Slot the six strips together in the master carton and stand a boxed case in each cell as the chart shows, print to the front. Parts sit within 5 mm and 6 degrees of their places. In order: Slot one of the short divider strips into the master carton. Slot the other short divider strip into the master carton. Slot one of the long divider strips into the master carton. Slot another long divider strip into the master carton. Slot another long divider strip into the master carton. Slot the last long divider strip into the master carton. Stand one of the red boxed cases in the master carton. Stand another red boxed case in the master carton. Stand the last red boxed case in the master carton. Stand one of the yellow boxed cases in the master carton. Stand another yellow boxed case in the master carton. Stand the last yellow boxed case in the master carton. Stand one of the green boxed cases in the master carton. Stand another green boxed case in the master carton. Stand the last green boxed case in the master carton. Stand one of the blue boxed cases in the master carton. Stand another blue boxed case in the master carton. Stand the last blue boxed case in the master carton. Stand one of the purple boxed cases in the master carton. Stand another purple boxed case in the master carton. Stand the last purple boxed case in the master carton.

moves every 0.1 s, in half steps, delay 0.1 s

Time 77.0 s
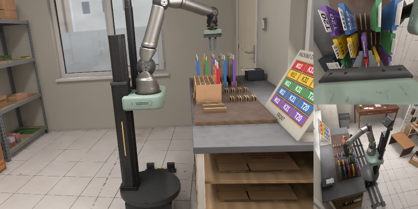C515 R590539722500600500400500509016e513463681

R514512588
R510510568
R505508548
R503506524
R502502508
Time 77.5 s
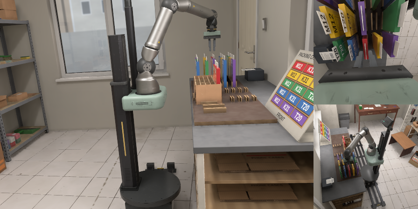C515 R592542741500600500400500509016e522467687

R500500502
hold
hold
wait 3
R500522500
R500542500
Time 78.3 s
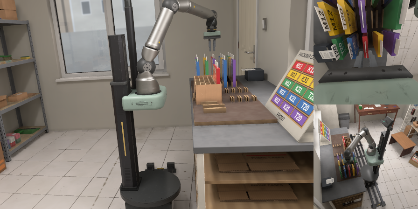C515 R592542741500600500400500509016e522467687

R500542498
R500530498
R500516500
hold
hold
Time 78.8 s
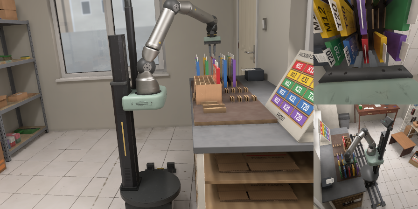C515 R592551741500600500400500509016e524468687

R500500500500500500484
hold
hold
hold
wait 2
R500474500
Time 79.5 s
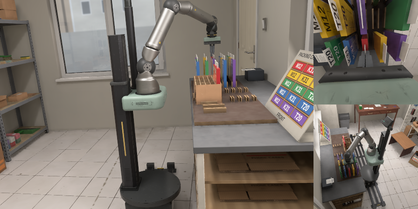C515 R592551741500600500400500509001e524468687

R500446500
R498422500
R494406502
R490398506
R484398510
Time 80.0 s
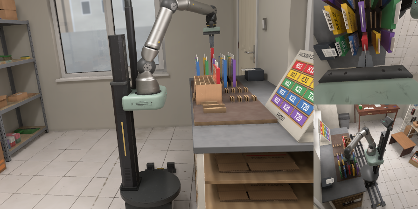C515 R591528742500600500400500509001e519466687

R480400505
R476402497
R477414473
R479434449
R482458421
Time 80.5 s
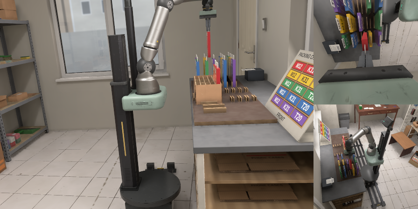C515 R585504737500600500400500509001e512463686

R487480406
R491494398
R493502396
R493508396
R495512398
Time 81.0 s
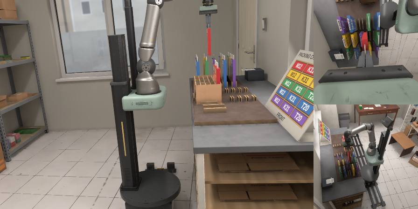C515 R582502709500600500400500509001e498458678

R497516398
R497520398
R495526400
R495530402
R493534402
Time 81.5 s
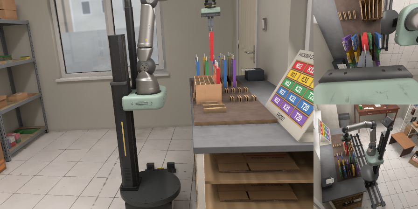C515 R581509681500600500400500509001e491457675

R491536404
R491538404
R491538406
R490534416
R492528428
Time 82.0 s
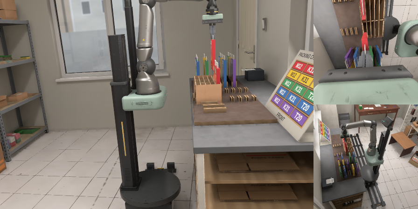C515 R578519655500600500400500509001e489457673

R495522448
R497514468
R498506486
hold
hold
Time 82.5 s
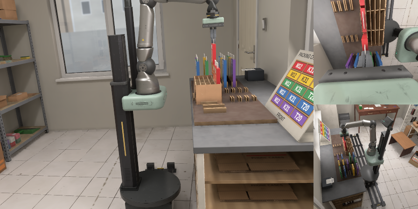C515 R577523646500600500400500509001e491457672

hold
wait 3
R500514500
R500528500
R498538500
R500544500
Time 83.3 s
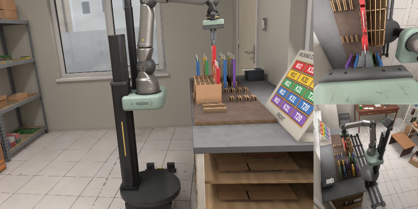C515 R577527647500600500400500509001e491457672

R500562500
R500576500
R500570500
R500558500
R500540500
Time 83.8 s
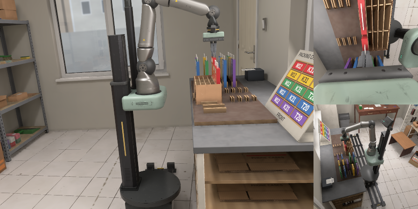C515 R577543647500600500400500509001e494458671

R500526500
R498512500
hold
R500500500
hold
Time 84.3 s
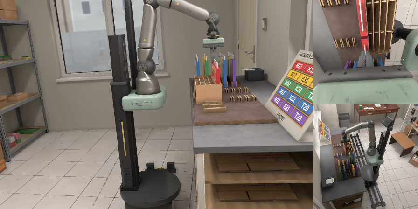C515 R577549647500600500400500509001e496458670

hold
hold
R500500500500500500515
hold
hold
hold
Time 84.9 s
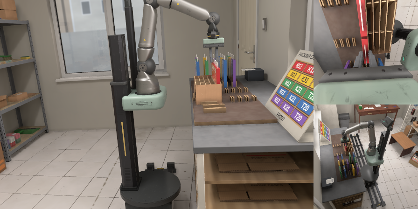C515 R577549646500600500400500509016e496458670

R500488500
R500462500
R502446504
R504442512
R513452532
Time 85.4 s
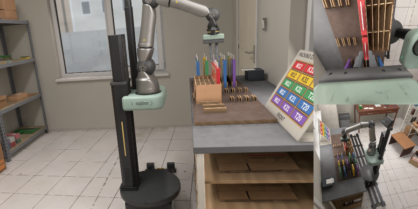C515 R577542647500600500400500509016e494458671

R524466565
R536482587
R537496597
R539506599
R539510601
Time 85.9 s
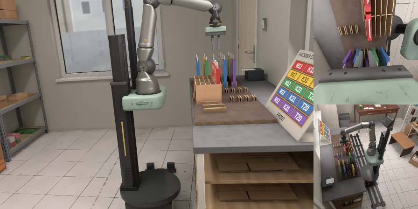C515 R585534668500600500400500509016e498458673

R539512601e542510503
R537514601e546512503
R537516599
R539516601
R538516593
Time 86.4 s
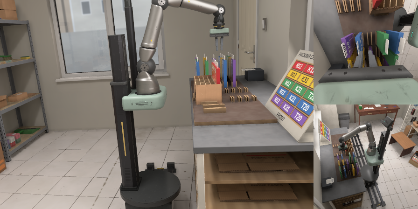C515 R596538696500600500400500509016e512462676

R532516583
R524512567
R517508544
R509504524
R504502510
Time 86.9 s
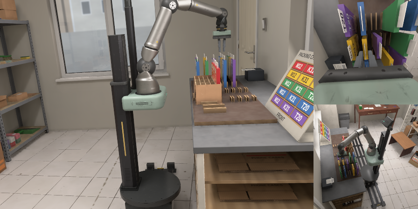C515 R604541714500600500400500509016e522467680

hold
hold
hold
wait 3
R500522500
R500542500
